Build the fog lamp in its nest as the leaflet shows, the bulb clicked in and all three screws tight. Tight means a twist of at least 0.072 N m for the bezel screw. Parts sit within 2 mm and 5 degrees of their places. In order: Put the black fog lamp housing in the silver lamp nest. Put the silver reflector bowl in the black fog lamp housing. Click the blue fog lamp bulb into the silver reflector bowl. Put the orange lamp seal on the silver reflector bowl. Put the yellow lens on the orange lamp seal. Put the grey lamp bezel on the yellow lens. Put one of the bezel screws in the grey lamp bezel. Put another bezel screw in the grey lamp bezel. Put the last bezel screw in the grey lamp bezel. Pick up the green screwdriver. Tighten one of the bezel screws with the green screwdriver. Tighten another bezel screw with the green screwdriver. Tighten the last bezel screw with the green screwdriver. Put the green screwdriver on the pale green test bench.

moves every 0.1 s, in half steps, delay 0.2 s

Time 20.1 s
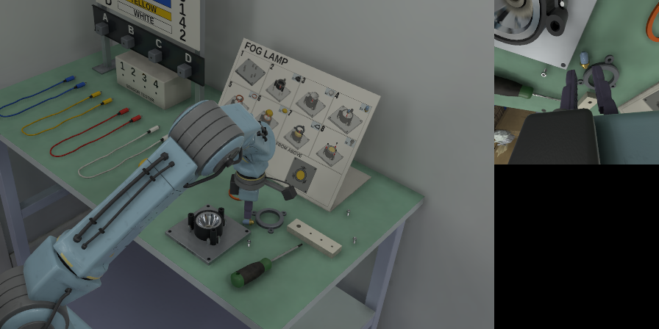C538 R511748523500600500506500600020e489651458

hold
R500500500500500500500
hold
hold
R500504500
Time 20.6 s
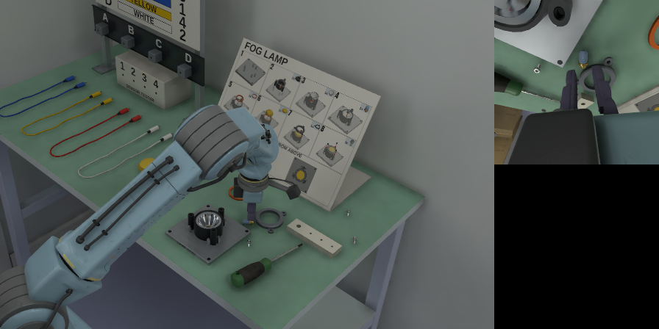C538 R512749523500600500497500600020e491653458

R502510501500498500500
R502518501
R502522501500498500500
R500522500
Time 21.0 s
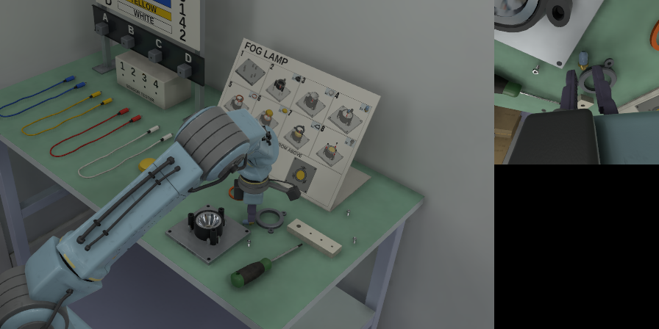C538 R513751523500600500496500600020e492654459

R500520500
R500514500
R500508500
hold
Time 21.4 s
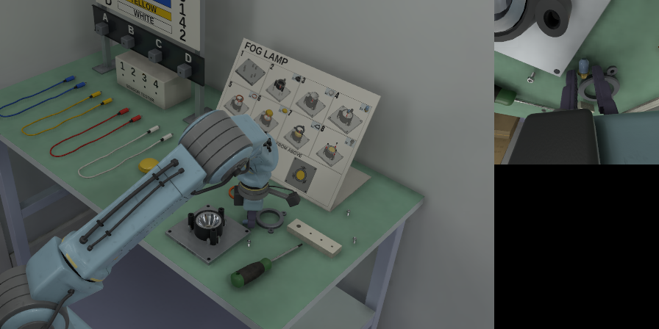C538 R513756523500600500496500600020e493656460

hold
hold
R500500500500500500492
hold
hold
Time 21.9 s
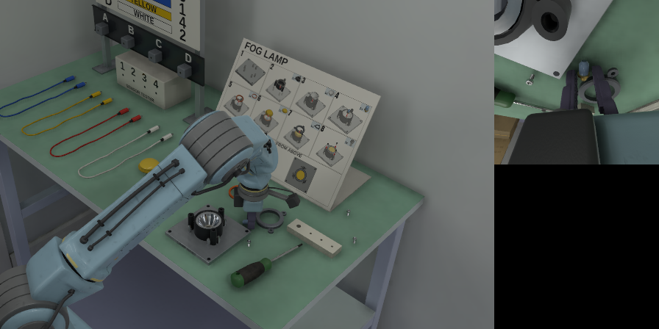C538 R513756523500600500496500600020e493657460

R502500501500500500495
hold
R500500500
R498496499
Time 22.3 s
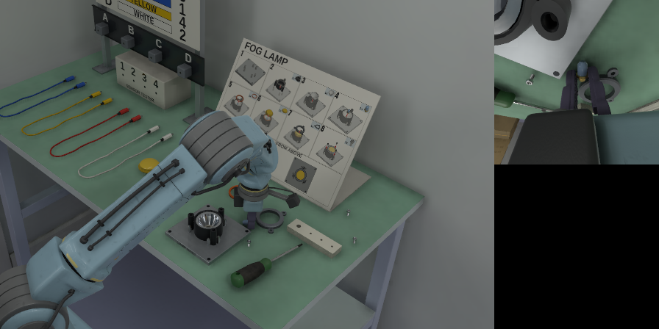C538 R513756523500600500496500600015e493657460

R500490500
R496482505500502500500
R487476514500504500500
R469474527500510500500
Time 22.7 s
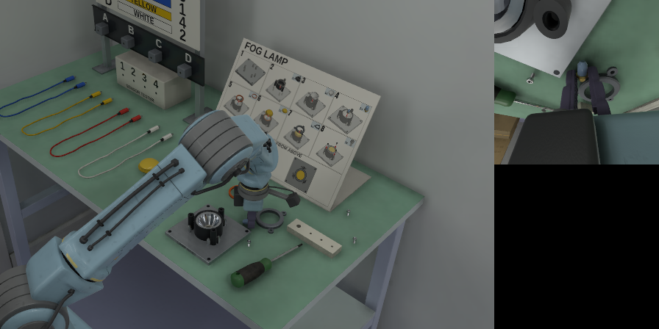C538 R513755523500600500496500600015e493656460

R453476542500516500500
R440484555500520500500
R432492562500524500500
R429502563500524500500
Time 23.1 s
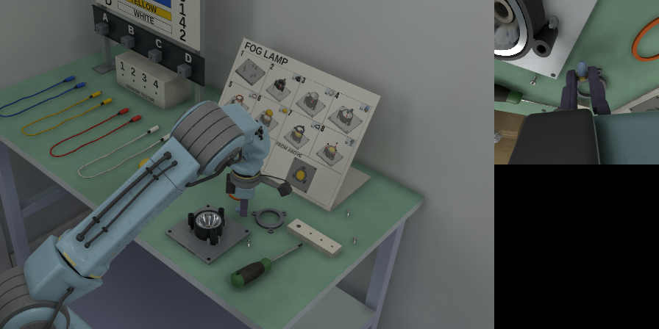C538 R506750529500600500503500600015e489653463

R432508562501522498500
R440514555501520498500
R454518540500516500500
R472518524500510500500
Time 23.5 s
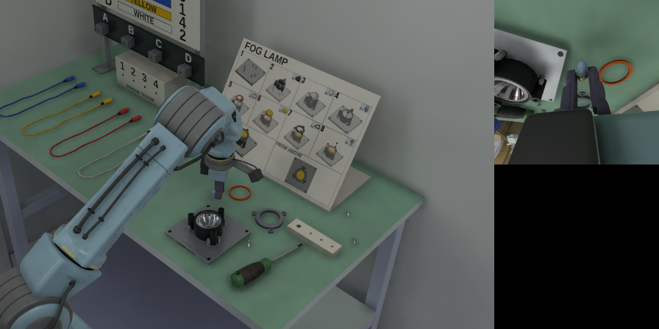C538 R491750542500600500521500598015e481654475

R488514512
R496508503
hold
hold
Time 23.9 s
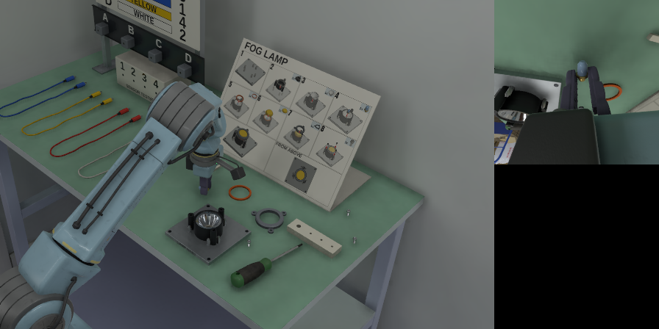C538 R484753549501600500529500596015e477657482

hold
R500502500
R500506500
R500510500
R500512500
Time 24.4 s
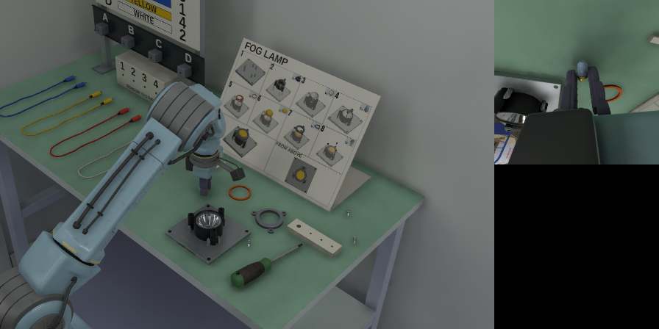C538 R484754549501600500529500596015e477657482

R500508500
R500504500
hold
hold
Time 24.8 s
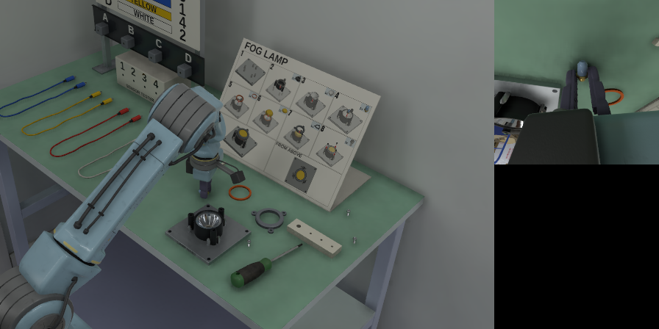C538 R484756549501600500529500596015e478658482

R500500500500500500514
R500500500500502500507
hold
hold
hold
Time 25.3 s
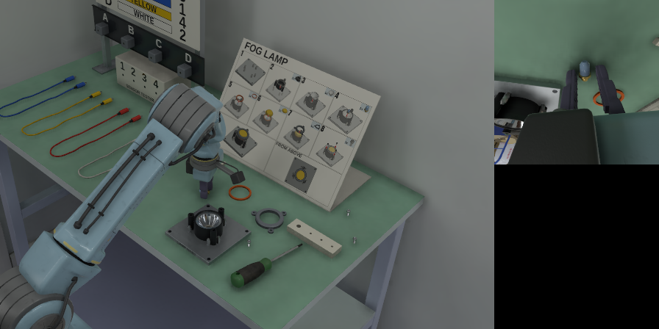C538 R484756549501600500530500596022e478658482

R499500497
hold
R499492497
R500484500498500499500
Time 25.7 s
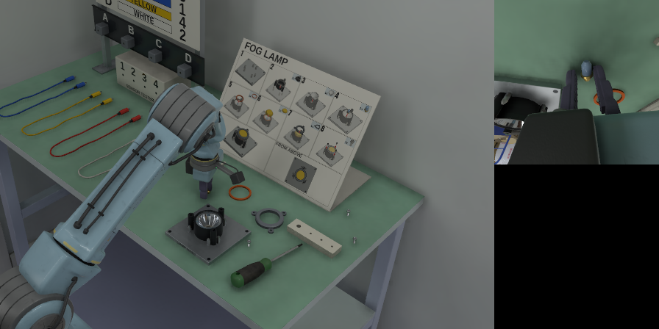C538 R484756548501600500530500596022e477658482

R496476503494502490500
R493472505488506479500e455482523
R485472508479510461500e424484545
R481480511472512448500e403498566
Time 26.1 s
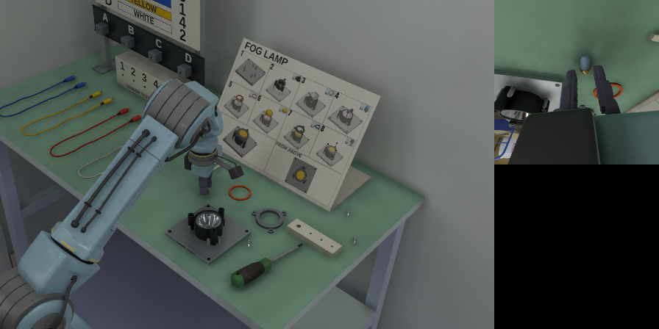C538 R483752549506600497531501595022e475656483

R477488515470514439500e395516578
R478496514472514435500e393536581
R480500514473514436500e393552577
R478504514475512437500e395564573
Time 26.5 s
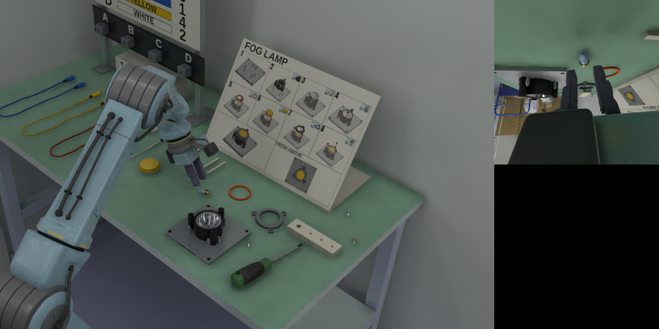C538 R479749551541588476542506591022e457656495

R482504509481508448500e419560556
R488504507486504464500
R494502504492502480500
hold
